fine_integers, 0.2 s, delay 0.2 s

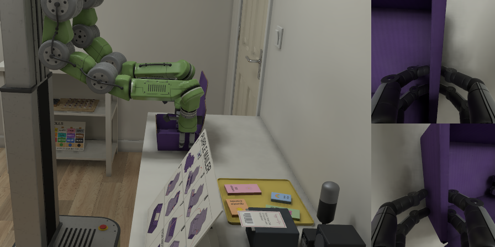R 509 -114 35, -2 38 -93, -5 92 38, 12, tips 18 -16 144, 18 12 143, -18 12 144, -18 -13 143. L 493 110 12, 1 0 -100, -10 100 0, 8, tips 18 13 144, 18 -12 141, -18 -12 142, -18 12 144. Base. Camera 473 -1681 689, 2 94 -34, 100 0 5
50897,-11430,3524,891,-30701,-6056,1194,1821,-1561,14408,1842,1233,14345,-1842,1216,14431,-1842,-1325,14317,49297,11014,1230,-1495,31291,-19,831,1838,1250,14394,1842,-1181,14131,-1842,-1180,14163,-1842,1219,14416,0,0,0

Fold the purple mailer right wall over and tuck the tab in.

50928,-11502,3529,872,-30698,-6096,0,1821,-1174,14321,1842,706,14210,-1842,489,14205,-1842,-843,14211,49395,10944,4210,-1499,31286,-17,3700,1838,2616,14605,1842,-2675,14540,-1842,-3043,14658,-1842,2453,14628,1,-9,3
